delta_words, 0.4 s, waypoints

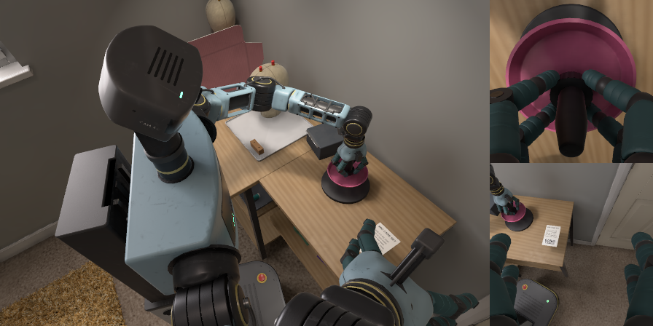R 149 405 132, 57 67 48, 64 1 -77, 112, tips 19 -66 131, 19 66 131, -19 66 131, -19 -66 131. L 238 838 626, 0 100 0, 97 0 25, 20, tips 19 18 130, 19 -19 130, -19 -18 130, -19 18 131. Base. Camera 934, -11 77 63, 99 14 0

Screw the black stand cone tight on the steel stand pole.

R right 0 L up 1 cw 8 close 15t499490497i502519492m502516494r502481492 B500500500
